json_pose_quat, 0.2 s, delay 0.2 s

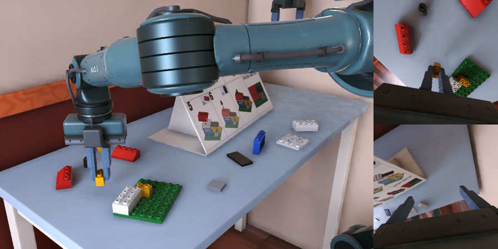R 539 -237 245, -1 1 -100, 0 -100 -1, 110. L 423 501 45, 1 0 -100, -60 -80 -1, 14. Base. Camera -191 785 414, 71 -59 -37, -64 -77 0
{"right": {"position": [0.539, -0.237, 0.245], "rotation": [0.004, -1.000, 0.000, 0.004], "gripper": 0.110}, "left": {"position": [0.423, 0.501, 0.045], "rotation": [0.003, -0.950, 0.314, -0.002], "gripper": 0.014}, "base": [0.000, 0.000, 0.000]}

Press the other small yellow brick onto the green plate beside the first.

{"left": {"position": [0.405, 0.461, 0.061], "rotation": [-0.001, -0.997, 0.072, 0.001], "gripper": 0.000}}
